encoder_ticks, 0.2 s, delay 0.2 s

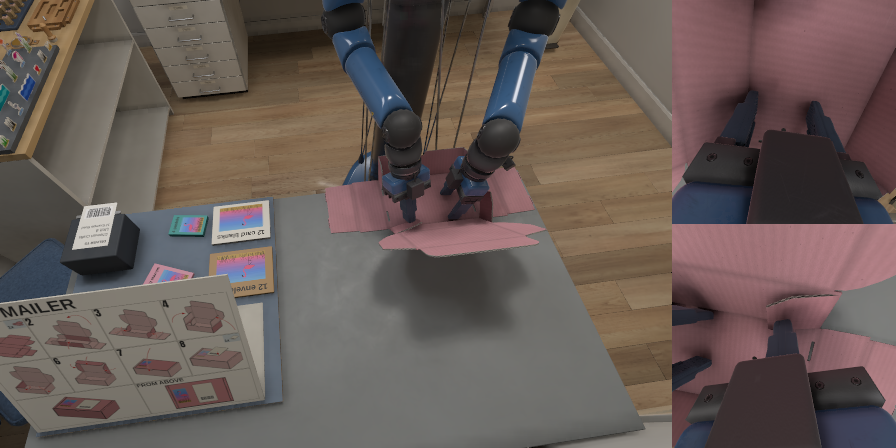R joints -14 -12 99 2 -65 -6, 428 -121 38, 36 13 -93, 33 -94 0, 0. L joints -30 2 83 9 -81 -62, 394 -3 17, 0 -17 -99, -100 1 0, 62. Torso joints 796. Base. Camera 848 -333 761, -50 4 -86, 13 99 -2
1892,1916,3171,2075,1308,1975,0,1708,2074,2993,2145,1130,1345,62,796,0,0,2048

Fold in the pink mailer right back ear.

1876,1913,3179,2073,1303,1992,0,1709,2074,2971,2148,1152,1342,62,795,0,0,2048
